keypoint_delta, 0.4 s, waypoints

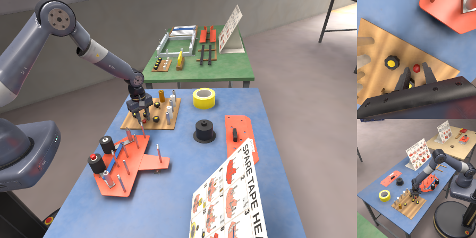R -224 607 808, 0 100 0, -79 0 -61, 34. Base. Camera 625, -6 61 79, 100 9 0

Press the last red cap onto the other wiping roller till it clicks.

R500505499500500501501500501 B500500500
